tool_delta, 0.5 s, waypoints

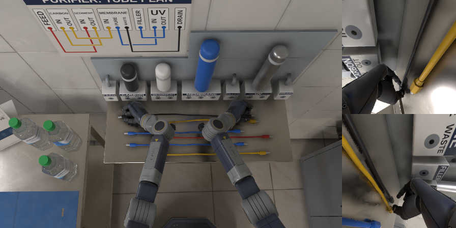R 311 1181 397, 75 66 -6, 13 -6 99, 9, tips 15 29 125, 15 64 125, 6 43 75, -10 40 66, -22 39 60. L -191 1199 397, -75 65 -6, 14 7 -99, 4, tips 14 -34 124, 16 -61 125, 7 -44 67, -10 -42 59, -21 -41 54. Base. Camera 1212, 0 95 32, 100 0 0

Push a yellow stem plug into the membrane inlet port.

R503503504489501488501t500500500i499501500m500500500r500500500l501500500 L500500499499501502499t501500500i500501500m500501504r500501504l500501503 B500500500
